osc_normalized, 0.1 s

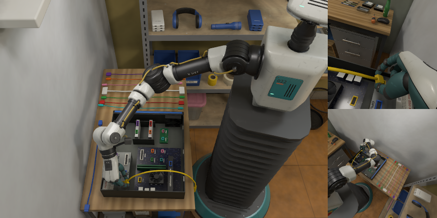R 397 -517 103, -2 39 -92, 99 13 4, 4, tips 15 33 124, 27 59 125, 7 45 63, -10 43 56, -22 42 50. Base. Camera 777 -242 1215, -57 -16 -81, -26 96 0

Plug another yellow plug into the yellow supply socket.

[0.002, -0.008, 0.003, 0.000, 0.000, 0.000, 1.00, 0.008, 0.002, 0.000, 0.000, 0.000, 0.000, 0.000, 0.000, 0.000, 0.000, 0.000, 0.000, 0.000, 0.000, 0.000, 0.000, 0.000, 0.000]
